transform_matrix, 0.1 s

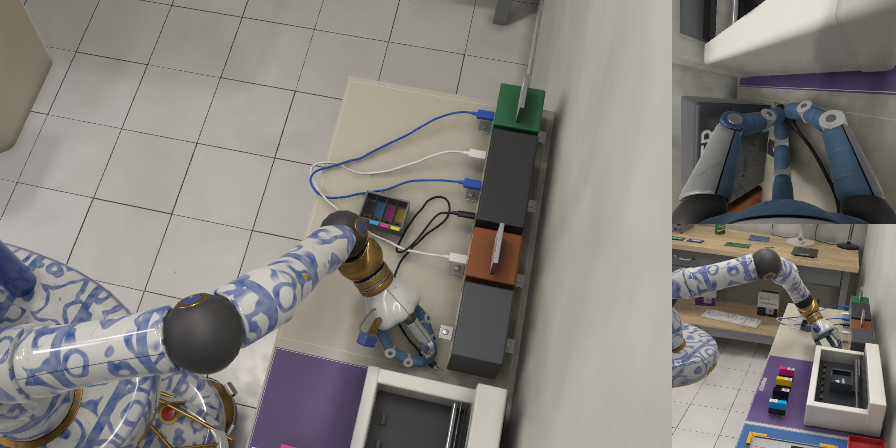R 586 321 16, 70 -31 -64, -60 23 -77, 4, tips 0 -7 143, 11 3 145, -11 3 145. Base. Camera 649 -55 1303, -21 37 -90, 91 41 -4
matrix: -0.389 -0.596 0.702 0.586 -0.921 0.232 -0.313 0.321 0.024 -0.768 -0.639 0.016; gripper: 0.004; thumb: 0.000 -0.007 0.143; index: 0.011 0.003 0.145; middle: -0.011 0.003 0.145
base: 0.000 0.000 0.000

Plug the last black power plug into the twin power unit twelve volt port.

matrix: -0.385 -0.597 0.703 0.585 -0.922 0.230 -0.310 0.321 0.024 -0.769 -0.639 0.023; gripper: 0.000; thumb: 0.000 -0.003 0.141; index: -0.003 0.000 0.138; middle: 0.003 -0.002 0.138
